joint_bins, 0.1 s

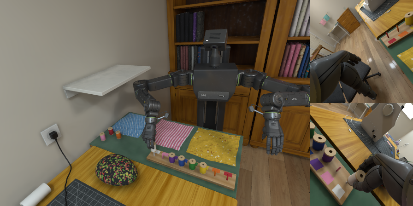R joints 83 62 -83 101 62 -62 44, 585 -296 91, 0 0 -100, 100 1 0, 23, tips 12 17 104, 20 53 105, 5 53 105, -8 36 47, -19 35 42. L joints 76 60 -69 119 57 -81 57, 522 223 124, 0 0 -100, -100 0 0, 81, tips 13 10 103, 18 -89 104, 3 -90 105, -11 -90 102, -24 -88 86. Torso joints 561. Base. Camera 1212 -49 673, -85 -29 -45, -28 96 -9

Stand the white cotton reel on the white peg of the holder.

129 128 126 128 127 130 129 28 128 128 128 128 128 128 128 128 128 128 128 128 128 128 128 128 128 128 128 128 128 128 255 128 128 128 128 128 128 128 128 128 128 128 128 128 128 128 128 128 128 128
